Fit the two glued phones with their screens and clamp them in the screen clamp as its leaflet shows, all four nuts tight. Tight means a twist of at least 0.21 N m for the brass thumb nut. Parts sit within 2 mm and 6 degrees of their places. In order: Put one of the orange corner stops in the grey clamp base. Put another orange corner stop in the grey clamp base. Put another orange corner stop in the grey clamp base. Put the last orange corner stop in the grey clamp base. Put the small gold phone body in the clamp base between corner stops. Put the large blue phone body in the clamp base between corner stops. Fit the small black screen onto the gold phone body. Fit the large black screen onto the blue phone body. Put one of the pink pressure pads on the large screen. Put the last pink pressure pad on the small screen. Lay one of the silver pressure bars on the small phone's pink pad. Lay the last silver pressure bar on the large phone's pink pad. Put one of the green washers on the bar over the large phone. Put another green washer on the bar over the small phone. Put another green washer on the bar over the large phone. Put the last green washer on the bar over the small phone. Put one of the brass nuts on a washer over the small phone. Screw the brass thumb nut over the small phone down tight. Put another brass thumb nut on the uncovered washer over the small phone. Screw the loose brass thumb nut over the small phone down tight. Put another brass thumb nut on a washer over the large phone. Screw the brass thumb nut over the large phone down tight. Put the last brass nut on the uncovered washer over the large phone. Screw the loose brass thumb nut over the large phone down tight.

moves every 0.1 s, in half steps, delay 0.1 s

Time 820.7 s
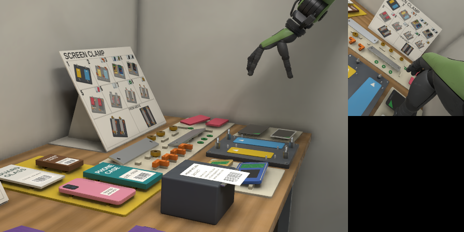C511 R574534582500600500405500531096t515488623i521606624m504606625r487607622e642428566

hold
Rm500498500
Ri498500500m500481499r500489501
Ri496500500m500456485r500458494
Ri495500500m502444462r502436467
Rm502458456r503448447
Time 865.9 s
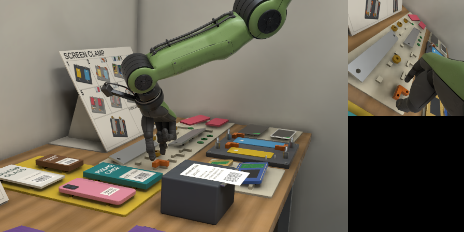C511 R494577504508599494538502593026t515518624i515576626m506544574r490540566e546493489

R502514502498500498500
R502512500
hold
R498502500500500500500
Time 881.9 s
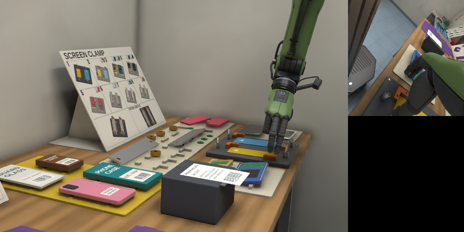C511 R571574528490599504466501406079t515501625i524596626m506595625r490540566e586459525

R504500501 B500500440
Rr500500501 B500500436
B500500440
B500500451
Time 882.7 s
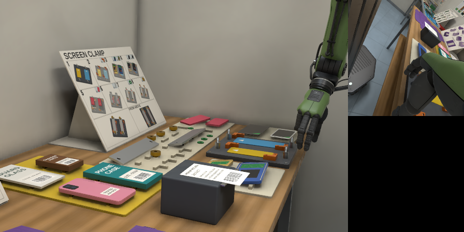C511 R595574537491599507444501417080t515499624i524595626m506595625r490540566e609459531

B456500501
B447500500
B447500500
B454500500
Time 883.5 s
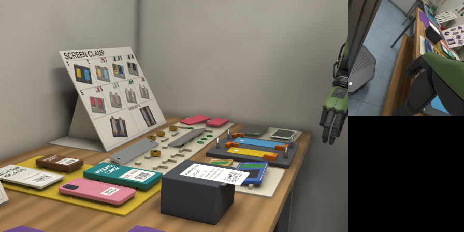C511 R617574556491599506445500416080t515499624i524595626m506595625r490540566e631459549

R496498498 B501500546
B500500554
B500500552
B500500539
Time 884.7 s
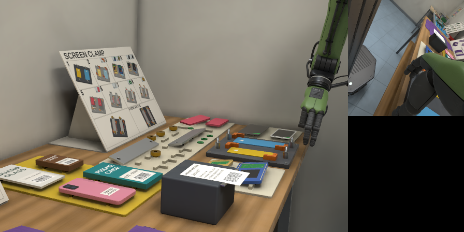C511 R600574550490599505460501408080t515499624i524595626m506595625r490540566e615459546

R456492449481518485500
R445502434485524479500
R438506423490528477500
R435506420494530476500
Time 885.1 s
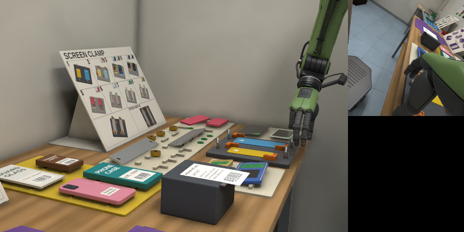C511 R591573538502600494448496415080t515499624i524595626m506595625r490540566e611457548

R435504425500530475500
R436504429506528477500
R442502439513528481500
R448500449521528483500
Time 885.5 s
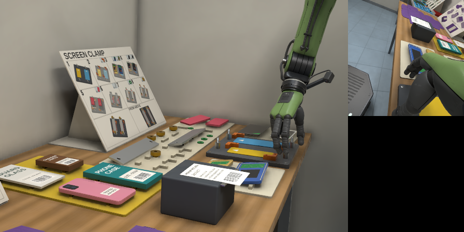C511 R578574523518598494431507428080t515499624i524595626m506595625r490540566e603455549

R457496461525528486500
R461492469523528490500
R455484473521530491500
R449478476516532494500
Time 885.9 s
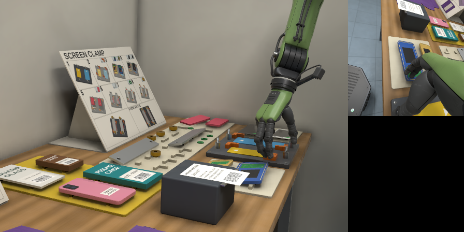C511 R570572515527596505420525445080t515499624i524595626m506595625r490540566e595454550

R440476478511536497500
R435480478506538500500
R439486479505538503500
R445492483507538506500
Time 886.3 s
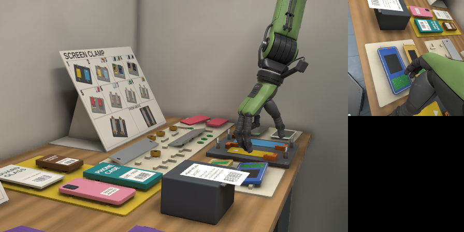C511 R557567511531595504410530470080t515499624i524595626m506595625r490540566e585451550

R448494486506538508500
R448494486506536510500
R448496486506536510500
R444496485503538511500
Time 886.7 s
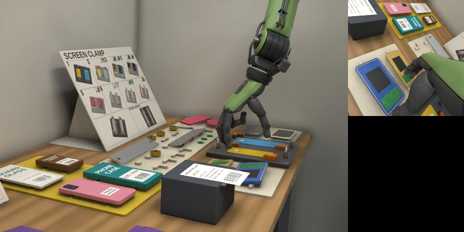C511 R547566508526596501404526496080t515499624i524595626m506595625r490540566e580453548

R442494486503538513500
R442494486503536513500
R447494488501532513500
R455494490501526511500
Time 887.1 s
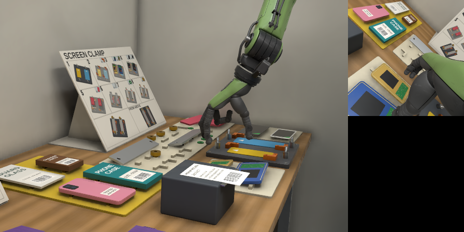C511 R535565505518598497404518522080t515499624i524595626m506595625r490540566e577458545

R463494492500520508500
R471496494500516508500
R482498497501510504500
hold
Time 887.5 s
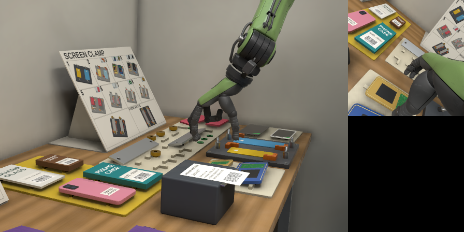C511 R528564504511599494407513535080t515499624i524595626m506595625r490540566e576461543

R500500500500500500500
hold
hold
hold
R500510500e500510500
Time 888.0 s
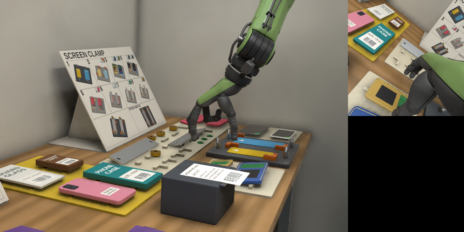C511 R528564504511599494407512535080t515499624i524595626m506595625r490540566e576462542

R500526500e500526500
R501540498e501542498
R501544498e500546500
R500538500e498538501
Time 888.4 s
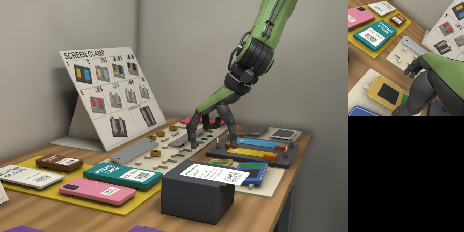C511 R528570504511599494407512535080t515499624i524595626m506595625r490540566e576467542

R500522500e498522501
hold
hold
R500516500500502500500
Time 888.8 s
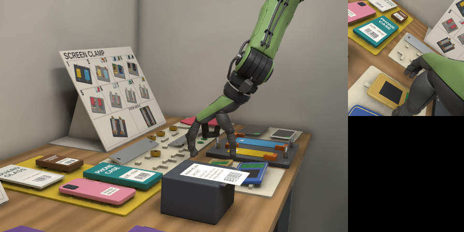C511 R528574504511599494407512535080t515499624i524595626m506595625r490540566e576472543

R501532498501504498500
R501536498502504499500
R501528498502502499500
R500522500502500499500
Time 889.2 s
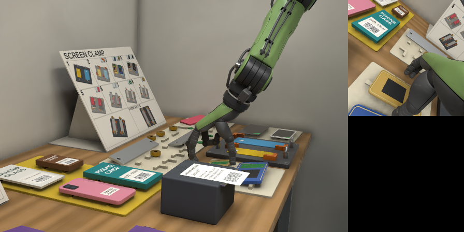C511 R528580504512599495408513537080t515499624i524595626m506595625r490540566e579478540

R501518498502500499500
hold
hold
hold
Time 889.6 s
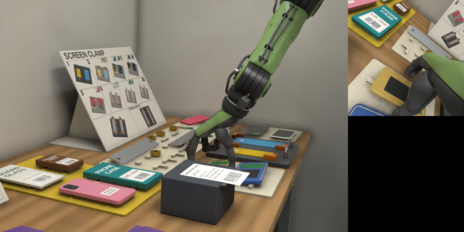C511 R528583503513599496408513538080t515499624i524595626m506595625r490540566e581481537

Rt500505500i500496500m500495500
hold
Rt500505500m500495500
R500500500t500505500i500496500m500495500
Rt500501500m500495500
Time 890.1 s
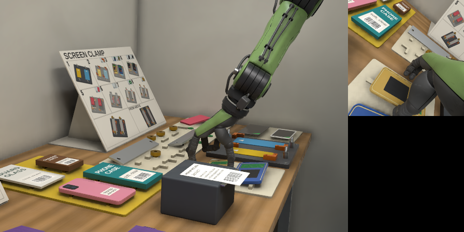C511 R528583503513599496408513538071t515504624i524591626m506589625r490540566e581481537

Rt500499500i500496500m500495500
Ri500496500m500495500
Ri500496500m500495500
Ri500496500m500495500
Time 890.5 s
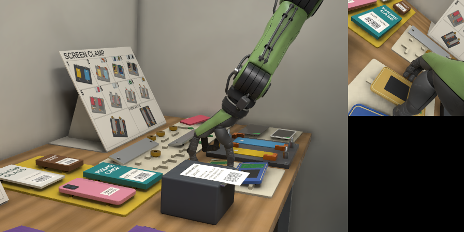C511 R528583504513599496408513538066t515504624i524586626m506583625r490540566e581481537

Ri500496500m501500500
Ri500496500m500501500
Ri500495500
Rt500503500i500499500m500498500r500500499
Rt500508500i500498499m500496499r500500498
Rm500495499r500500497
Rt500508500i500496499m500495499r500500497
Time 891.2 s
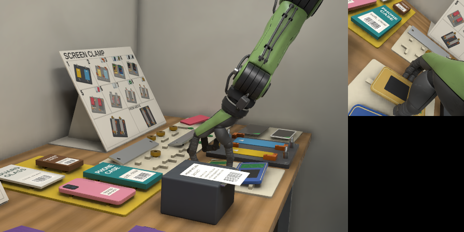C511 R528583504513599496408513538060t515507624i524582625m506582625r490540565e581481537

Rt500507500i500495500m500494499r500500497
Rt500509500i499494500m500493499r500500497
Rt500510500i499494500m500492499r500500497
Rr500500497
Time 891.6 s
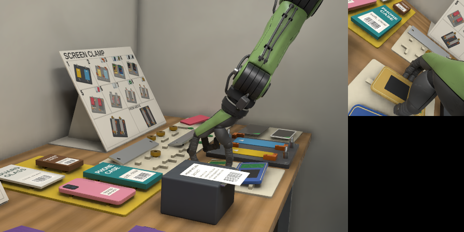C511 R528583504513599496408513538058t515508624i524581625m507581625r490540561e581481537

Rt501510500r500501497
hold
hold
R502488499r500501498
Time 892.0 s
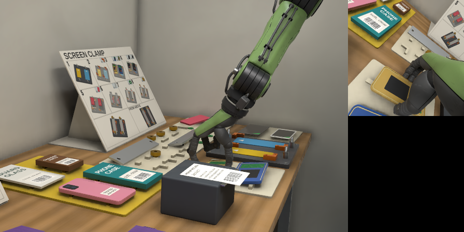C511 R527583504513599496408513538058t515508625i524581625m507581625r490541558e581481537

R502474501499498502500
R503456503501490502500
R505450505502482501500r500501499
R513466514501472496500
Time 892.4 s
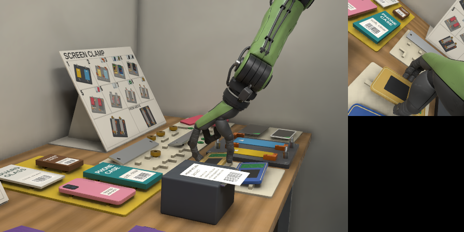C511 R528576504512599497407512534058t515507625i523580625m507580625r490542556e578476540

R519490522500466492500
R524502527501462490500
R524502527499460489500
R523502529499460489500
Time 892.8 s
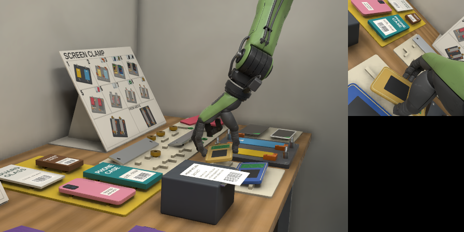C511 R532574508518598502402517510058t516507625i523580625m507580625r490543556e573466545

R522504527499462489500
R520504526498462491500t499511499i500495500m499494499
R520502524496462491500
R518502524496460493500
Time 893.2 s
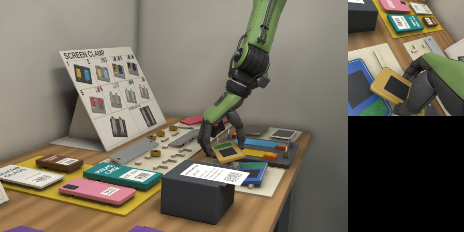C511 R536575514523597506404524483057t515507624i524580625m506580625r490543556e571460547

R519502522493460494500
R519502522493462494500
R518500524491462495500
R518502524490462499500
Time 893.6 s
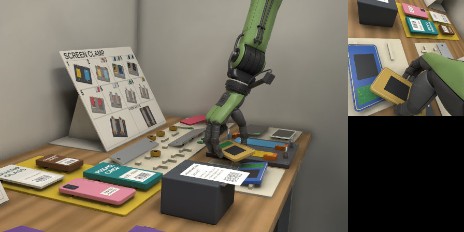C511 R540575519525596508414526456057t515507624i524580626m506580625r490543556e570456548

R520504526487462501500
R525504532484464504500
R529500537482464505500
R537498545481466507500
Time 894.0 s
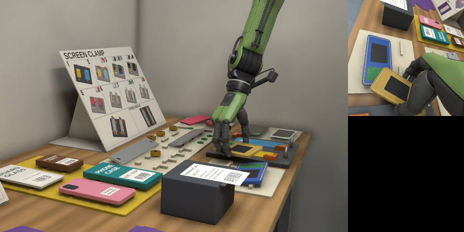C511 R544576525522597505429520433057t514507624i524580626m506580625r490543556e572457549

R545496556483466510500
R558494568484466514500
R567492576487468517500
R569490575491474518500
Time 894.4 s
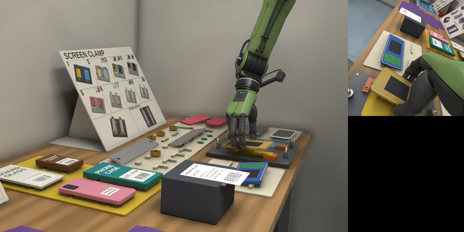C511 R554575536513599498446505416057t514507624i524580626m506580625r490543556e580459550

R564492563495478517500
R547500542501488513500
R531510525504496507500
R514510510
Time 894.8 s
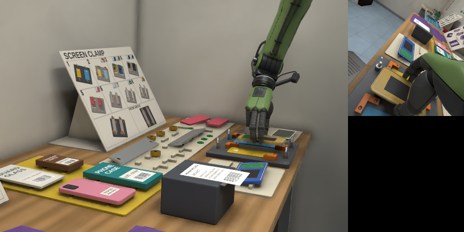C511 R565575548502600496457498410057t514507624i524580626m506580625r490543556e589462550

R505506503504502501500
R500502500502500499500
hold
hold
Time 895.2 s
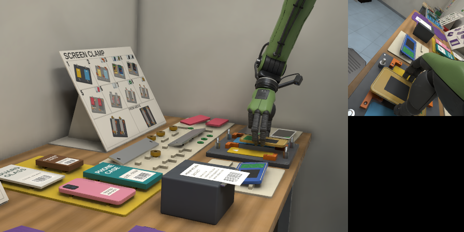C511 R566576549501600498457499410057t514507624i524580626m506580625r490543556e591463550

B500500502
B500500511
B500500527
B500500541
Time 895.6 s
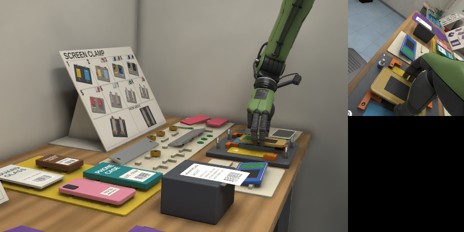C511 R564576548502600498458499409057t514507624i524580626m506580625r490543556e590463550

R497498497 B500500542
B500500528
hold
R505500504
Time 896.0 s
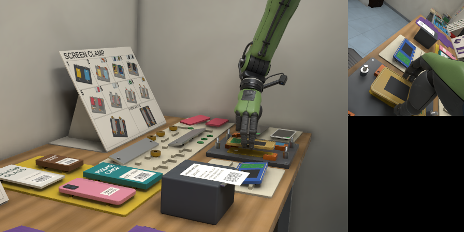C511 R555576539502600499467500405057t514507624i524580626m506580625r490543556e581463544

hold
hold
hold
hold
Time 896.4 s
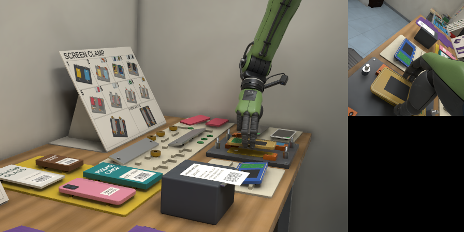C511 R556576540502600499467499406057t514507624i524580626m506580625r490543556e581463544

R499504497500504500500t501511500m501494499
R497508497499508497500
R497512497500510500500
R498516499501506503500
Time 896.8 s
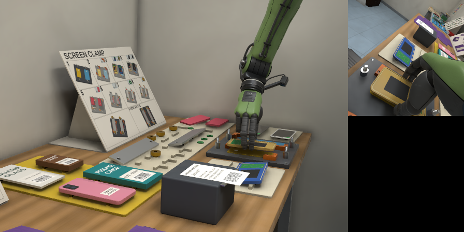C511 R556577539503600498464499407058t515507624i524580626m507580625r490543556e581464544

R501516498502502505500
R500514500502500505500
R500512500502500505500
R501508498
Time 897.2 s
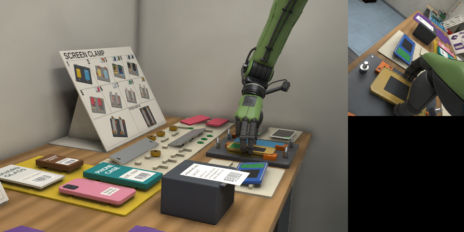C511 R556580539499600499462499408058t515507624i524580626m507580625r490543556e583467542

hold
R500502500
hold
hold
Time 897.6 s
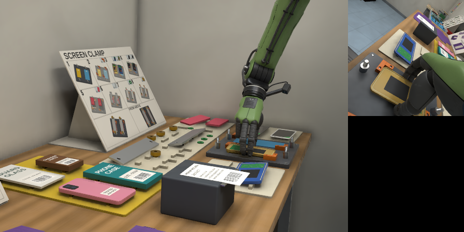C511 R556581539498600500462499408058t515507624i524580626m507580625r490543556e584468542

R502498501
R502500501t501508500i499496499m499496499
Rt500503500i500499500m500499500
R500500500t500499500i500501500m500501500
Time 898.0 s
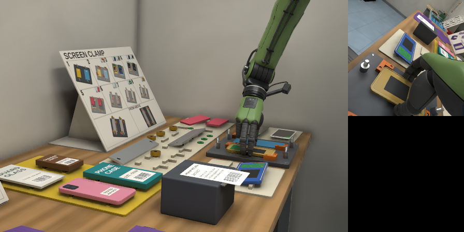C511 R556581539498600500462499408058t515507624i524580625m506580625r490543556e584468542

Rt500498500i500502500m501502500
R500500500500500500500t500497500i500503500m500503500
R500500500t500496500i500505500m500504500
Rt500497500i500507500m500507500r500498504
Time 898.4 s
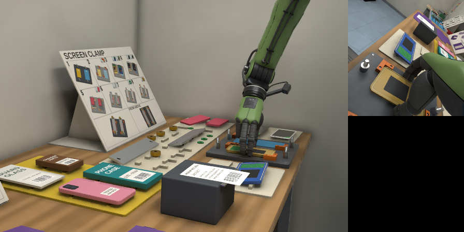C511 R556581539498600500462499408063t515504624i524583625m507583625r490543556e584468542

Rt500501500m500505500r500497506
Rr500498508
Rm499501500
Rr500500504
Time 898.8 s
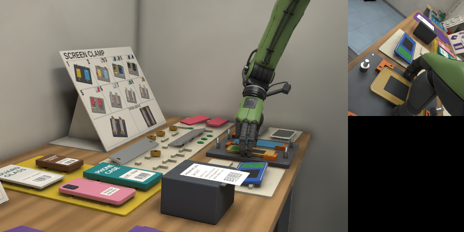C511 R556581539498600500462499408069t515504624i524589625m507588625r490540563e584468542

hold
hold
R500496500r500500501
R500484500e500484500
R500472500e500472500
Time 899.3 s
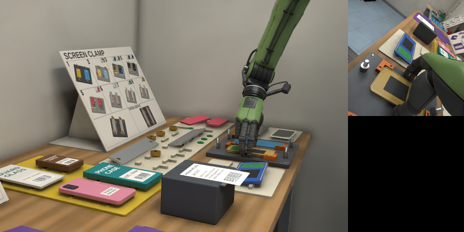C511 R556581539498600500462499408069t515504624i524589625m506589625r490540566e584468542

R501470498e502470501
R503482499e500482500
hold
hold
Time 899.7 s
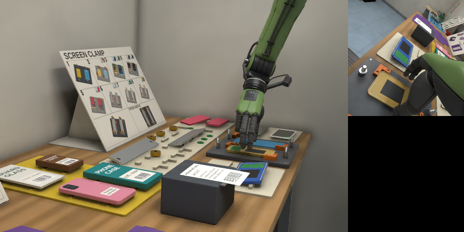C511 R556576539498600500462499408069t515504624i524589625m506589625r490540566e584463542

hold
hold
R480488479499494497500t500498500i500502500m500503500
R461478457500490496500t500493500i500508500m500508500
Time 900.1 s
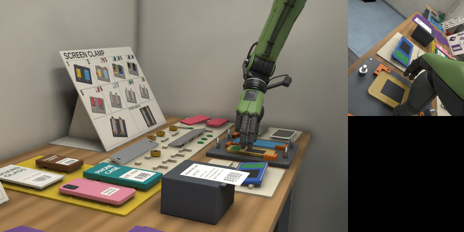C511 R556576539498600500462499408069t515504624i524589625m506589625r490540566e584463542

R453482428499488497500i500507500
R461496407500490500500
R477504394503492503500
R489504390505494504500
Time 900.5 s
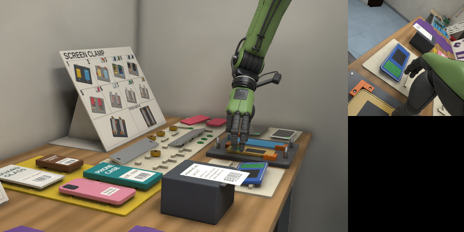C511 R547574524500600500469500405083t515498624i524596625m506596625r490540566e576458543

R499500388506492507500
R500494390509490510500
R493488403515486512500
R484482421519484516500
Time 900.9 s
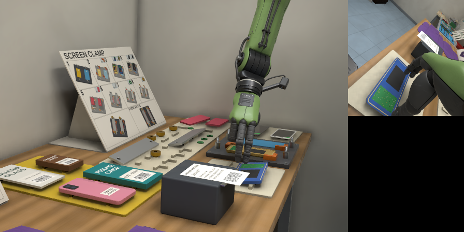C511 R547573502494600506475504403084t515497624i524596625m506596625r490540566e573457542

R479482444521484517500
R477484465520486514500
R479486481515490510500
R483488489512494507500
